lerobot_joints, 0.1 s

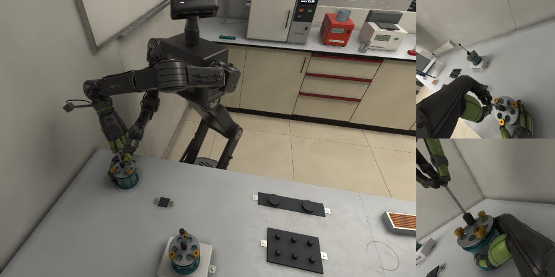R joints 13 8 -40 94 -4 -23 90, 514 85 36, 30 88 -36, 95 -28 12, 71, tips 15 11 124, 21 104 125, 4 91 126, -13 94 122, -27 93 108. L joints 115 5 -118 80 98 -100 142, 514 84 202, 0 -1 -100, -22 -97 1, 5, tips 15 -36 124, 24 -56 126, 6 -55 125, -9 -41 58, -21 -41 52. Torso joints 451. Base. Camera 726 740 824, -54 -49 -69, -68 73 1
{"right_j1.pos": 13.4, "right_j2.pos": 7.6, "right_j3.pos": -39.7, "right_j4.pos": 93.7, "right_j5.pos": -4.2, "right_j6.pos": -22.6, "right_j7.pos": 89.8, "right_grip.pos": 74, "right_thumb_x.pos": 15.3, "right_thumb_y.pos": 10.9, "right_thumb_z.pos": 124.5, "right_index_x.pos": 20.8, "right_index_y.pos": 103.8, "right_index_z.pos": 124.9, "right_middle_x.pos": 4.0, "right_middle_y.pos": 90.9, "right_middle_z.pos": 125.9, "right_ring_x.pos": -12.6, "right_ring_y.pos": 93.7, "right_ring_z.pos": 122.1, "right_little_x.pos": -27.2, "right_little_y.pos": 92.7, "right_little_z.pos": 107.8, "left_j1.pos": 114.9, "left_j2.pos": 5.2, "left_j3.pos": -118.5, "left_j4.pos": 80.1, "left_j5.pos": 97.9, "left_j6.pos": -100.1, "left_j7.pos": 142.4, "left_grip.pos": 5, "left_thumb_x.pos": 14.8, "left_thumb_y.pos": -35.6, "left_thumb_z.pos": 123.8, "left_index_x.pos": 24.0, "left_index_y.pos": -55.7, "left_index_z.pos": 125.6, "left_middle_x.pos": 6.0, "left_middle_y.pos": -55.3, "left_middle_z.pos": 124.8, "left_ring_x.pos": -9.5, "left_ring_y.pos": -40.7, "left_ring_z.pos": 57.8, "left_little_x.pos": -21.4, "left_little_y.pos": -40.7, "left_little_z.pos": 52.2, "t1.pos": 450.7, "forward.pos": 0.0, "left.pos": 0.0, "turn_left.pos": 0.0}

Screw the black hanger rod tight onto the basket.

{"right_j1.pos": 13.4, "right_j2.pos": 7.6, "right_j3.pos": -39.8, "right_j4.pos": 93.7, "right_j5.pos": -4.4, "right_j6.pos": -22.6, "right_j7.pos": 89.6, "right_grip.pos": 59, "right_thumb_x.pos": 14.5, "right_thumb_y.pos": 35.5, "right_thumb_z.pos": 121.3, "right_index_x.pos": 22.2, "right_index_y.pos": 93.5, "right_index_z.pos": 128.0, "right_middle_x.pos": 3.8, "right_middle_y.pos": 82.3, "right_middle_z.pos": 124.9, "right_ring_x.pos": -12.5, "right_ring_y.pos": 89.6, "right_ring_z.pos": 122.1, "right_little_x.pos": -27.1, "right_little_y.pos": 92.8, "right_little_z.pos": 107.7, "left_j1.pos": 115.5, "left_j2.pos": 6.6, "left_j3.pos": -118.2, "left_j4.pos": 83.4, "left_j5.pos": 95.2, "left_j6.pos": -97.9, "left_j7.pos": 138.8, "left_grip.pos": 0, "left_thumb_x.pos": 16.9, "left_thumb_y.pos": -49.3, "left_thumb_z.pos": 119.5, "left_index_x.pos": 21.9, "left_index_y.pos": -46.6, "left_index_z.pos": 122.4, "left_middle_x.pos": 5.5, "left_middle_y.pos": -49.5, "left_middle_z.pos": 122.0, "left_ring_x.pos": -10.5, "left_ring_y.pos": -41.5, "left_ring_z.pos": 56.9, "left_little_x.pos": -21.1, "left_little_y.pos": -40.7, "left_little_z.pos": 52.0, "t1.pos": 450.7, "forward.pos": -0.1, "left.pos": 0.1, "turn_left.pos": 0.0}
